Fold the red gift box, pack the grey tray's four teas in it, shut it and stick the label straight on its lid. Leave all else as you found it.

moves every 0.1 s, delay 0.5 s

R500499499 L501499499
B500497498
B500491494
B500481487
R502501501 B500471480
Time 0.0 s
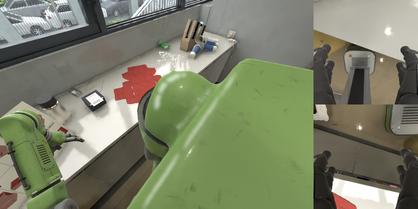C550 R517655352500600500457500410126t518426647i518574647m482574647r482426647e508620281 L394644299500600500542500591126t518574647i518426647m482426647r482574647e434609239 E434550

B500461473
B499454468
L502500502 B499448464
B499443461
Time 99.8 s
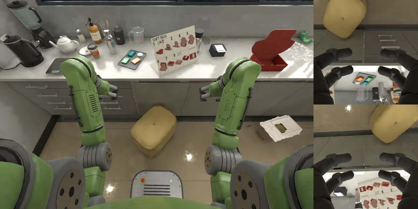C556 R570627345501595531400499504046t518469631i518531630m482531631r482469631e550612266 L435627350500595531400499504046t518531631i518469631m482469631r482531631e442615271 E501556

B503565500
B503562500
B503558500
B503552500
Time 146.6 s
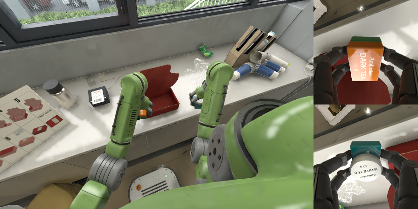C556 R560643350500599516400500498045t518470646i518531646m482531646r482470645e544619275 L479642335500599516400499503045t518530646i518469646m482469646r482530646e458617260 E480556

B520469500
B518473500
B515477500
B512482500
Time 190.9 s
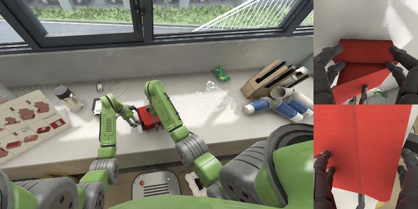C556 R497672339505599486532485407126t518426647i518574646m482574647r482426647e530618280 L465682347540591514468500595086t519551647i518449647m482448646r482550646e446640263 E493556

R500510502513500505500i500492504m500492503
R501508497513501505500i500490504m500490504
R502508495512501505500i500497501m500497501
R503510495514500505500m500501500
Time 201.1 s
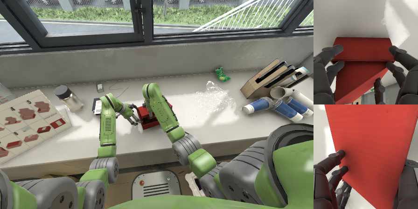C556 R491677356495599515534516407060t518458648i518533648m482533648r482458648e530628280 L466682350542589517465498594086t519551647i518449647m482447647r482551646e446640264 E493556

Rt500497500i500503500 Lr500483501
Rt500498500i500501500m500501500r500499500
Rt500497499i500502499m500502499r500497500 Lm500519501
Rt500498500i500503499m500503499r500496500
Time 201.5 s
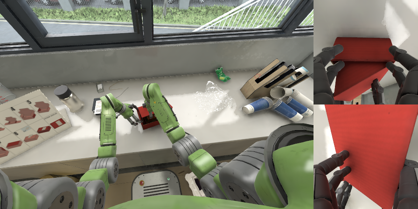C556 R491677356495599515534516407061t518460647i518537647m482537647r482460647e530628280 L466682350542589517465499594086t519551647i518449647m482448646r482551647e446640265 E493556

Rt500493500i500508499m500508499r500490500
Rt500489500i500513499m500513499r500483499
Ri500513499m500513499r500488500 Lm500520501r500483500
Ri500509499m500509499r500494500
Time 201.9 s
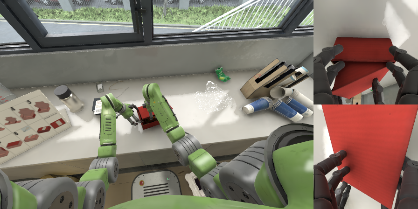C556 R491678356495599514534515407072t518456647i518544647m482544647r482458647e530627281 L466682350542589517465499594086t519551647i518449647m482448646r482552647e446640265 E493556

hold
Rr500501500
Ri500498501m500498501 Lm500521501
Ri500496501m500496501
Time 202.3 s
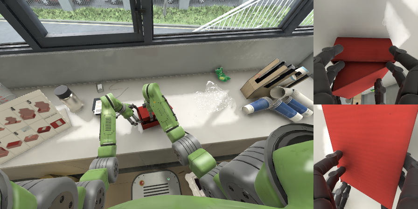C556 R491678356495599513534514407097t518445647i518558646m482558646r482444647e530627281 L466682350542589517465499594086t519551647i518449647m482448646r482551647e446640265 E493556

R502501500499500500500t500502500i500497501m500497501r500503500
R505502498497500499500t500506501i500486503m500487503r500510501 Lm500522501
R508503496496499499500t500520500i500467501m500467501r500529499
R511503497497499499500t500533497i500447494m500448494r500548492
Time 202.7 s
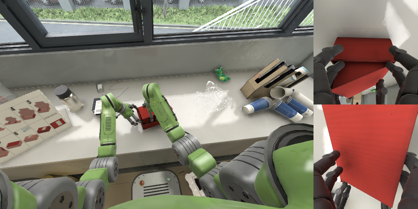C556 R491678356495599513534514407103t518444647i518563645m482563645r482443647e530627281 L466682350542589516465499594086t519551647i518449647m482448646r482551646e446640265 E493556

R512503498t500532494i500449489m500449489r500548488
R509506498t500517497i500471492m500472492r500536491
Rt500510498i500492498m500493498r500522495 Lm500523500
Rt500499500i500510503m500511503r500510499 Lm500522500
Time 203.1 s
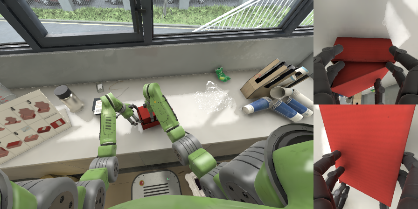C556 R492678355496599510534511407085t518452647i518552648m482552648r482452647e530627281 L466682350542589516465500594086t519551647i518449647m482448646r482551647e446640265 E493556

Rt500491501i500521504m500521504r500499501 Lr500482500
Rt500487501i500521502m500522502r500493501
R505508501i500514500r500492501 Lr500482500
Rt500494500i500507499m500507499
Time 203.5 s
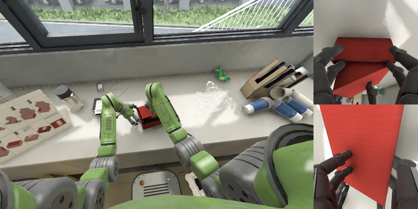C556 R494676355495599514534515407036t518468646i518520643m482519643r482464646e532628280 L466682351542589516465500594086t519551647i518449647m482449647r482552647e446640266 E493556

Rt500495500i500504499m500504499r500492500 Lr500484501
Rt500491500i500509499m500509499r500487500
R500503502498500499500t500492500i500509500m500509500r500486500 Lm500521500
Ri500507500m500508500r500491500
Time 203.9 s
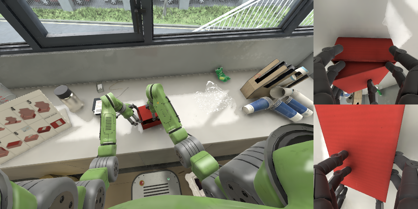C556 R495678354495599511535512407072t518457647i518545647m482545647r482458646e532628280 L466682350542590515465500594086t519551647i518449647m482449647r482550646e446640266 E493556

Ri500504500r500499500 Lr500485501
Ri500499500m500499500r500502500
R501501500i500497500m500497500r500503500 Lr500486501
R509499495498500499500
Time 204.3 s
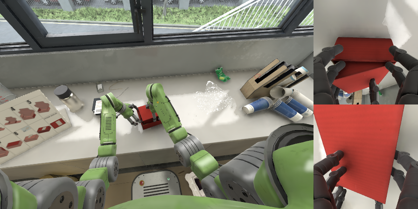C556 R496678354496599509535510407091t518448647i518555646m482554646r482446647e531627280 L466682350542590515465500594086t519551647i518449647m482449647r482549646e446640266 E493556

R518496488496500498500 Lr500487501
R521497480495500498500
R517501473495500498500
R514506470495500498500 Lr500488501
R511509472496500498500
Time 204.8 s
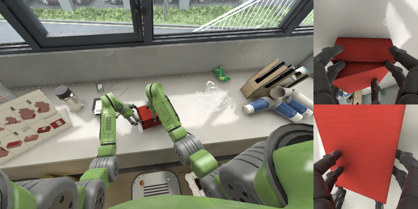C556 R496679354497600509535509407094t518446647i518556646m482556646r482445646e532627280 L466682350542590516465500594086t519551647i518449647m482449646r482549646e446640265 E493556

R508512481497500499500r500503500 Lr500488502
R504513490r500505501 Lr500489502
R502510498r500505501
R500506500r500505501 Lm500516500
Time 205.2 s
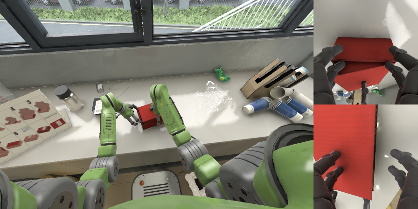C556 R503677344499600503535504406094t518445646i518555646m482555646r482444646e536628272 L466682350542590516465500594086t519551647i518449647m482449646r482549646e446640265 E493556

Rr500504501 Lm500515501r500490501
Rr500504501 Lm500514501
R500501502 L500515498m500513501r500491501
R501491507e497491507 L500505497e501502497
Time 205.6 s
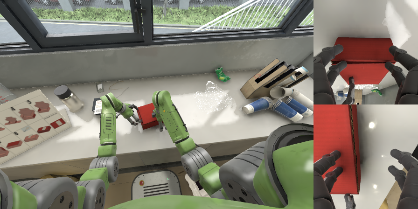C556 R506681337499600501535501406093t518446646i518555646m482555646r482444646e538630268 L466682350541590516466499594086t519551647i518449647m482453646r482549647e446640265 E493556

R502479515498501499500 L498492495m500512501
R504478527497501499500r500499500 L490485493m500509501r500491500
R506487537495500498500r500498499 L479481490m500494500r500501499
R508494541494500497500r500497499 L471484487m500487499r500508499
R509495542495500498500 L470486486m500487499r500509499
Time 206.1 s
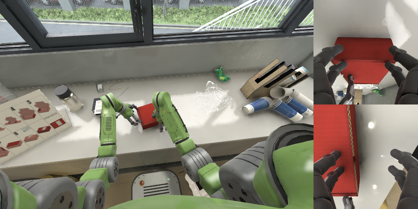C556 R506681337500600501535501406093t518446647i518555646m482555646r482447647e538629269 L466682350541590516466499594086t519551647i518449647m482454647r482549647e446640265 E493556

R509496543496500498500 L479491491
R509497543496500498500 L491496496
R509497544496500498500 Lm500498500
R509498543496500498500 Lr500501500
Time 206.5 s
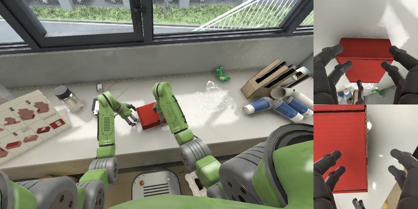C556 R508675348502600494534494406093t518446647i518555646m482555646r482447647e534621282 L460677345540591515466500594086t519551647i518449647m482460648r482543647e444640262 E493556

R506498529498500499500 L501500499
R503498511
hold
R500498498
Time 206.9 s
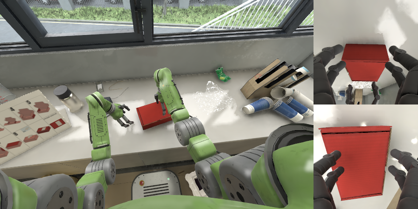C556 R512673365505599486534485407093t518446647i518555646m482555646r482446646e531612302 L453674343540591515466500594086t519551647i518449647m482450647r482550647e443639261 E493556

hold
hold
hold
hold
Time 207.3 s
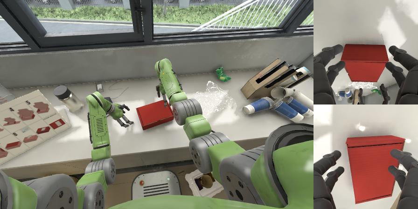C556 R514673374506598482534481408093t518446647i518555646m482555646r482446646e530606310 L453674342539591514466500594086t519551647i518449647m482450647r482550647e443639260 E493556

R501499498
hold
R501499497
L500500499
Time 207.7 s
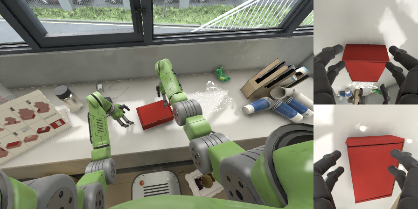C556 R514673375506598483534482408093t518446647i518555646m482555646r482446646e530606311 L453674343539591515466500594086t519551647i518449647m482450647r482550647e443639261 E493556

hold
hold
R500508499497500499500
R500516499494500498500
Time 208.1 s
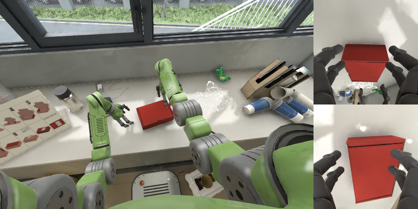C556 R514672375506598484534483407093t518446647i518555646m482555646r482446646e530607310 L453674343539591514466500594086t519551647i518449647m482450647r482550647e443639261 E493556

R499521500492500497500
R499519500493500497500
R502512495496503498500
R506504488499506499500
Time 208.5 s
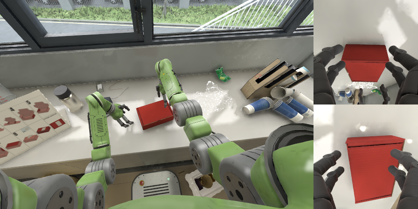C556 R514673375506598483534482408093t518446647i518555646m482555646r482446646e530606311 L453674343539591514466500594086t519551647i518449647m482450647r482550647e443639261 E493556

R510500482500511500500
R512498480501516500500
R511499479500518500500
R509498481500517500500
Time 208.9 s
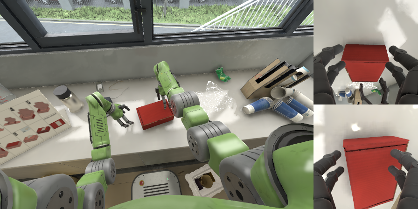C556 R514681375510596472532471410093t518446647i518555646m482555646r482446646e527601319 L453674343539591514466500594086t519551647i518449647m482450647r482550647e443639261 E493556

R507490490502511501500
R508480500505505501500
R509473502509501501500t500502500
R510474498512500500500t500501500
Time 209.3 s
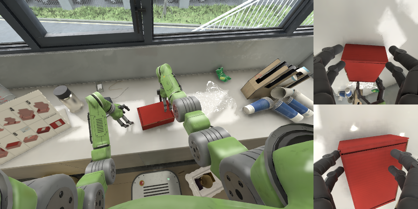C556 R517681368505596472516471406094t518445646i518555646m482555646r482446646e532609311 L453674343539591515466500594086t519551647i518449647m482450647r482550647e443639261 E493556

R508482495508500500500
R504492497503500500500t500499500
hold
hold
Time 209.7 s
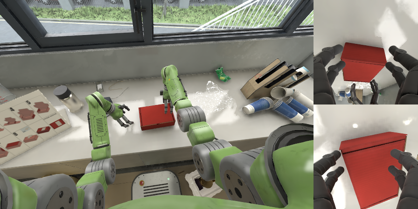C556 R520676366500597476503476403093t518446646i518555646m482555646r482446646e535612303 L453674343539591514466500594086t519551647i518449647m482450647r482550647e443639261 E493556

hold
hold
R500499497
hold
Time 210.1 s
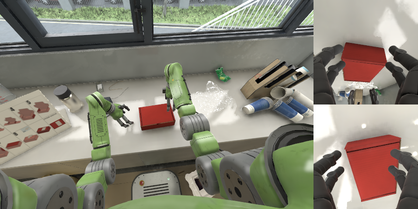C556 R523670366500599486503486401093t518446646i518555646m482555646r482446646e537614299 L453674343539591515466500594086t519551647i518449647m482450647r482550647e443639262 E493556

hold
hold
hold
Lt500501500i500499500m500498500r500502500
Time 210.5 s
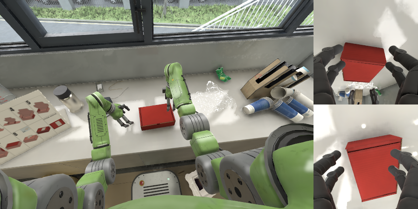C556 R523670365500599486503486401093t518446646i518555646m482555646r482446646e537614298 L453674343539591514466500594086t519551647i518449647m482450647r482550647e443639261 E493556

Lt500507501i500493501m500493501r500507501
Lt500515501i500485501m500485501r500515501
Lt500519500i500480500m500481500r500520500
Lt500512500i500484499m500484499r500516499
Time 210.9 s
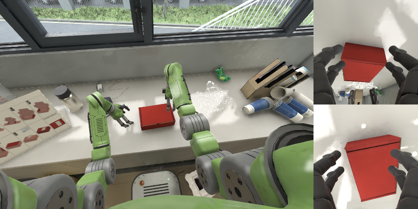C556 R522670365500599486503486401093t518446646i518555646m482555646r482446646e537614298 L453674343539591514466500594086t519551647i518449647m482450647r482550647e443639261 E493556

Lt500509499
Lt500504499
Lt500502499
hold
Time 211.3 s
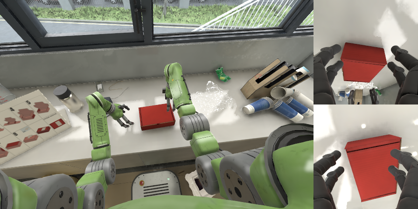C556 R522670365500599486503486401093t518446646i518555646m482555646r482446646e537614298 L453674343539591514466500594108t519562648i518439648m482438648r482562648e443639261 E493556

Rt500499500i500501500r500499500
Rt500494501i500505501m500505501r500494501
Rt500487501i500512501m500512501r500487501
Rt500485500i500516500m500517500r500484500
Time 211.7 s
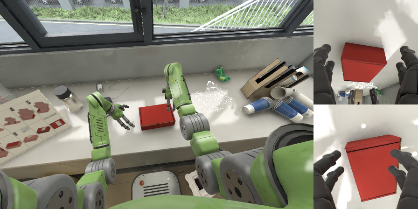C556 R522670365500599486503486401093t518446646i518555646m482555646r482446646e537614298 L453674343539591514466500594126t519574647i518426647m482426647r482574647e443639261 E493556

Rt500487499i500514499m500514499r500487499
hold
Ri500503500r500497500
hold
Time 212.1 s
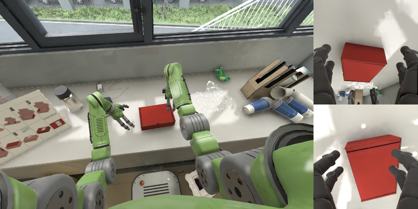C556 R522670365500599486503486401106t518439647i518560647m482560647r482439647e537614298 L453674343539591514466500594126t519574646i518426647m482426647r482574647e443639261 E493556

hold
R506497500501499501500t500507500i500494500m500494500r500505500 L500497500505500503500t500494500i500506500m500506500r500494500
R512495502502498502500t500506500 L499495501510499506500t500488500i500511500m500511500r500489500
R515494504502498503500t500505500m500494500r500505500 L499493500512499508500t500488500i500512500m500511500r500489500
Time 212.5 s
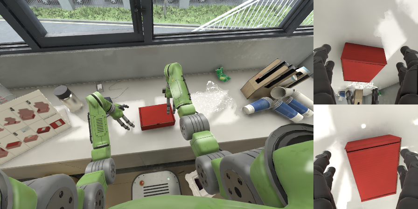C556 R522670365500599486503486401126t518426646i518574646m482574646r482426646e537614298 L453674343539591514466500594126t519574646i518426647m482426647r482574647e443639261 E493556

R514495504502498504500t500503500i500496500m500495500r500504500 L500493500513499508500t500491500i500511500m500510500r500489500
R514494504502498504500t500503500i500495500m500494500r500505500 L500494500513499508500t500494500i500511500m500510500r500489500
R514494504502498503500i500495500m500495500r500504500 L499495501513499508500t500495500i500511500m500510500r500489500
R514494504502498503500t500503500i500495500m500495500r500504500 L498494501512499508500t500495500i500511500m500510500r500489500
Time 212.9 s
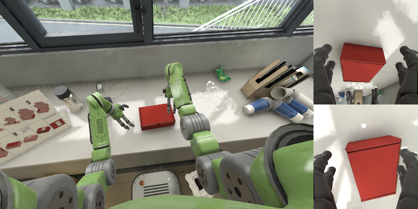C556 R525669366499599487505487401122t518431647i518569647m482569646r482430647e538614298 L453673343536591521466492594119t519567647i518432647m482432647r482568647e444640258 E493556

R514495504503498503500t500503500i500495500m500495500r500504500 L499494501513499508500t500494500i500511500m500510500r500489500
R514495504503498503500t500503500i500495500m500495500r500504500 L498494501513499507500t500493500i500511500m500510500r500489500
R514494504502498503500t500503500i500495500m500495500r500504500 L499494500513499507500t500492500i500512500m500510500r500489500
R515494504502498503500t500503500i500495500m500495500r500504500 L499494501513499508500t500491500i500512500m500511500r500488500
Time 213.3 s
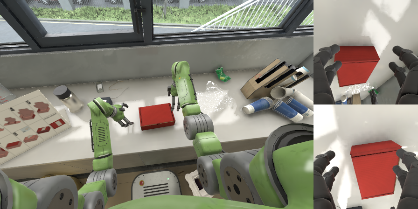C556 R530667368494599490508490401113t518435647i518564647m482563647r482436647e541613298 L452671345525589537466472590094t519557647i518446647m482445647r482554647e446642250 E493556

R514494504502498503500t500504500i500495500m500495500r500504500 L499494501513499508500t500491500i500512500m500511500r500488500
R514495504502498503500t500504500i500495500m500494500r500504500 L498495501512499508500t500492500i500512500m500512500r500488500
R514494504502498503500t500504500i500495500m500494500r500504500 L498495501513499508500t500490500i500511500m500512500r500489500
R514495504503498503500t500504500i500495500m500494500r500504500 L498495501513499508500t500488500i500506500m500507500r500494500
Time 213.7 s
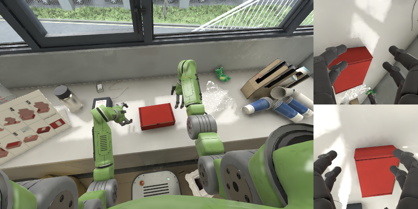C556 R536665370490599493511494401103t518439647i518558647m482557646r482440647e544613298 L451668346516583553469453583073t519549647i518460647m482457647r482541647e448644241 E493556

R513494504503498503500t500504500i500495500m500495500r500504500 L499495500513499507500t500488500i500504500m500506500r500495500
R508496502t500504500i500495500m500494500r500504500 L498494501513499508500t500495500i500502499m500503499r500498499
Rt500504500i500495500m500495500r500505500 L498495501513499508500t500492497i500515495m500517495r500484495
Rt500504500i500495500m500495500r500505500 L498495501513499508500t500497500i500501500m500502500r500499500
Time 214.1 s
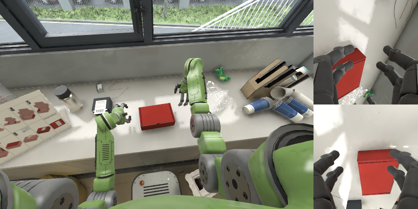C556 R541663372486599495515497401093t518444647i518552647m482550646r482445647e548612299 L450666347506574567475436573048t519538647i518474647m482470647r482527647e448644232 E493556

Rt500504500i500495500m500495500r500505500 L498495501513499507500t500495499i500505499m500505499r500495499
Rt500504500i500495500m500495500r500505500 L498494501513499507500t500487497i500513495m500514495r500487495
Rt500504500i500495500m500495500r500505500 L498495501513499508500t500499501i500495501m500496501r500505501
Rt500504500i500495500m500495500r500505500 L498495501513499508500
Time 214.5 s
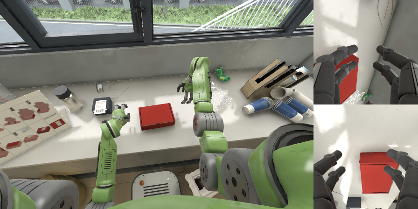C556 R545662374483599497517500401082t518449647i518546647m482544646r482450647e549612299 L449664349498561579481422560030t519526646i518480646m482479646r482520646e447644224 E493556

Rt500504500i500495500m500495500r500505500 L499495502513499507500
Rt500505500i500495500m500495500r500505500 L499497500508499505500
Rt500505500i500495500m500495500r500505500
Rt500505500i500495500m500495500r500505500 L499499499
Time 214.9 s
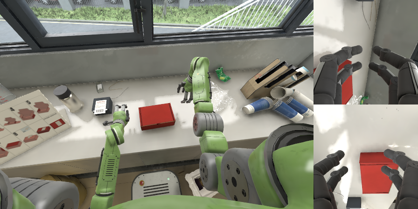C556 R545662374484599497516500401071t518454647i518541647m482539646r482455647e550612299 L448661350491546588489411545011t519516644i518490643m482489643r482511643e445643218 E493556

Rt500505500i500495500m500495500r500505500
Rt500505500i500495500m500495500r500505500
Rt500505500i500495500m500495500r500505500 B499502500
Rt500505500i500495500m500495500r500505500 B496511500
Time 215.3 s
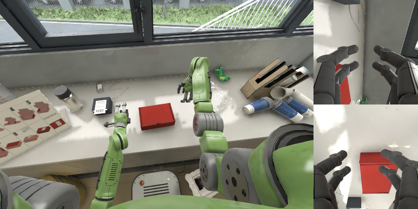C556 R545662374484599497516500401060t518459647i518535647m482533646r482461647e550612299 L448660350487534593496406534028t519522647i518478646m482478647r482522646e444643216 E493556

Rt500505500i500495500m500495500r500505500 B491524500
R497498497500500500500t500505500i500495500m500495500r500505500 B486538500
Rt500505500i500495500m500495500r500505500 B482548500
Rt500505500i500495500m500495500r500505500 B479556500
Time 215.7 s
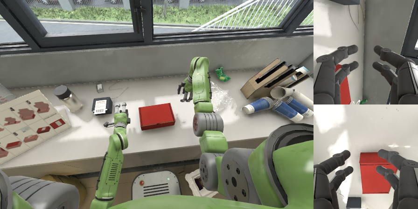C556 R545662374483599497516500401048t518465647i518530647m482527646r482467647e549612299 L448660350487534593495406534028t519522647i518478646m482478647r482522646e444643216 E493556

Rt500505500i500495500m500495500r500505500 B477560500
Rt500505500i500495500m500495500r500505500 B477561500
Rt500505500i500495500m500495500r500505500 B479557500
Rt500505500i500495500m500495500r500505500 B481550500
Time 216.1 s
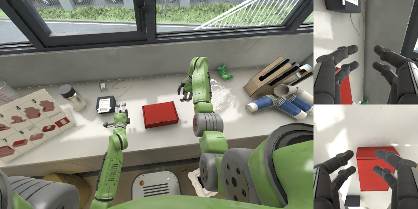C556 R543662373483598497517500401036t518471647i518524647m482521646r482472647e547612298 L446659350487534593496406534028t519522647i518478646m482478647r482522646e442642214 E493556

Rt500505500i500495500m500495500r500505500 B485540500
Rt500505500i500495500m500495500r500505500 B489528500
Rt500505500i500495500m500495500r500505500 B495514500
Rt500505500i500495500m500495500r500505500
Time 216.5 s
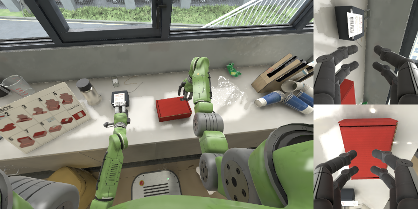C556 R545662374483599497516500401024t518478647i518518647m482516646r482478647e551612300 L448660351487534593495406534028t519522647i518478646m482478647r482522646e445643217 E493556

Rt500505500i500495500m500495500r500506500
Rt500505500i500495500m500495500r500506500
Rt500505500i500495500r500506500
Rt500505500i500496500m500498500r500506500
